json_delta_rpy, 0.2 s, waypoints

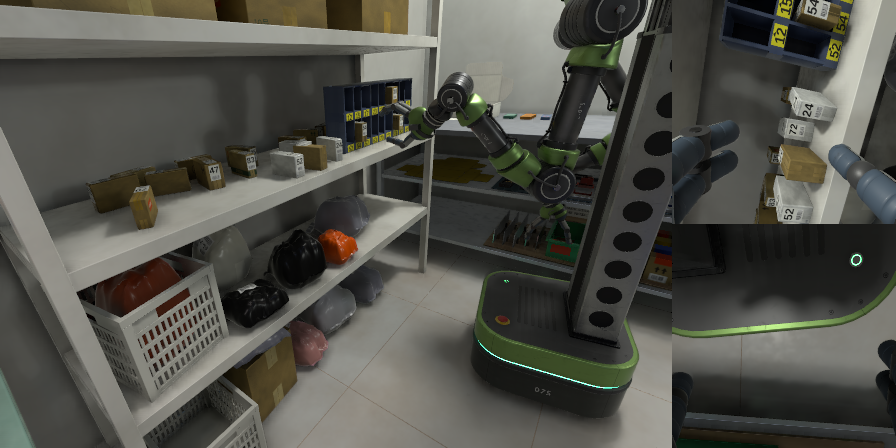R 31 -220 445, 0 0 -100, 100 0 0, 126, tips 0 -75 146, 12 74 147, -12 74 147. L 549 246 952, 94 -33 -12, -16 -9 -98, 63, tips 0 41 146, 12 -39 147, -12 -40 147. Base. Camera 201 1245 1114, 44 -80 -41, -89 -46 -6

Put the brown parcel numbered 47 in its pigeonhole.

{"right": {"position": {"x": 0.1, "y": 0.0, "z": 0.1}, "rotation": {"roll": -0.2, "pitch": 0.0, "yaw": -0.1}}, "left": {"position": {"x": 1.0, "y": 1.1, "z": -0.8}, "rotation": {"roll": -0.1, "pitch": 0.1, "yaw": 0.0}, "grip": 0.51, "thumb": {"thumb_x": 0.0, "thumb_y": -0.3, "thumb_z": 0.0}, "index": {"index_x": 0.0, "index_y": 0.1, "index_z": 0.0}, "middle": {"middle_x": 0.0, "middle_y": 0.3, "middle_z": 0.0}}, "base": {"forward": 18.0, "left": 26.9, "turn_left": -5.3}}
